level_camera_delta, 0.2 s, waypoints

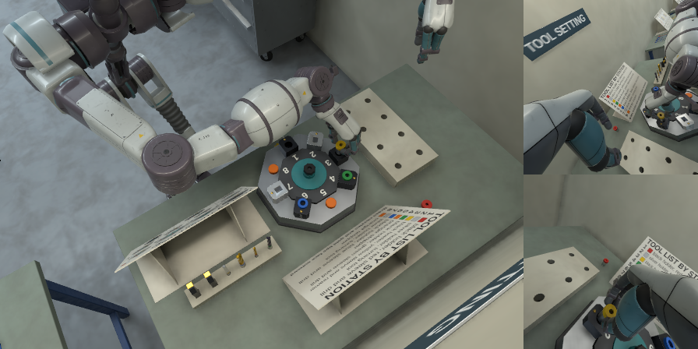R 182 1009 627, 0 100 0, 72 1 -70, 24, tips 22 36 153, 34 79 155, 9 80 155. L 367 732 738, 0 100 -1, 8 1 100, 25, tips 21 -26 153, 22 -90 155, 9 -54 92. Base. Camera 1164, -6 89 46, 100 7 0

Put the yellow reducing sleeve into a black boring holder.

R500501500500501500485t500510498i499495499m500495498 L500500500500500500499t500500500i500500500m500500500
